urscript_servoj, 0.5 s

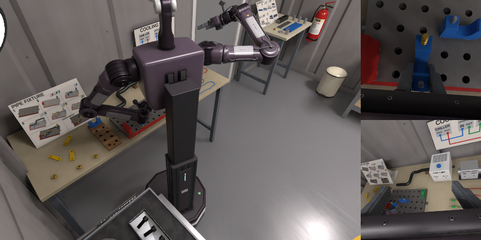R joints 87 125 -60 123 -50 50 -78, 375 -381 567, 62 61 -50, 51 -79 -33, 110. L joints 27 38 -113 115 71 -80 -124, 268 124 60, 43 15 -89, 32 -95 0, 24. Torso joints 934. Base. Camera -818 340 1126, 64 -31 -70, -42 -91 0
servoj([1.5127, 2.1759, -1.0413, 2.1470, -0.8718, 0.8732, -1.3620]) # right
rq_move(0) # right
servoj([0.4757, 0.6651, -1.9707, 2.0035, 1.2332, -1.3881, -2.1597]) # left
rq_move(200) # left
set_torso([0.934])
set_base([0.000, 0.000, 0.0000])

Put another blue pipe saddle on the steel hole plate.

servoj([1.5120, 2.1746, -1.0415, 2.1466, -0.8716, 0.8723, -1.3618]) # right
servoj([0.3700, 0.6803, -1.8533, 1.9585, 1.1177, -1.3224, -2.1241]) # left
rq_move(221) # left
